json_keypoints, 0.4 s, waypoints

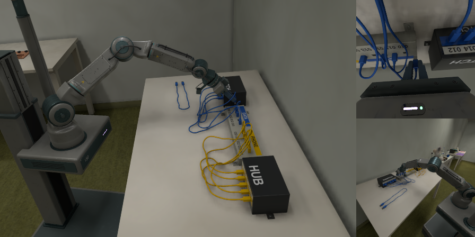R 781 317 84, 66 15 -74, -22 98 0, 13. Base. Camera 848 -990 816, -22 81 -54, 98 20 -8
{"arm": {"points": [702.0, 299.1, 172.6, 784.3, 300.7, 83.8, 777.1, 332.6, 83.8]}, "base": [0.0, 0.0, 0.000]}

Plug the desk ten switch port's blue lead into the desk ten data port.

{"arm": {"points": [706.6, 276.8, 166.5, 787.4, 284.6, 77.5, 783.0, 304.1, 77.5]}, "base": [0.1, 0.0, 0.000]}
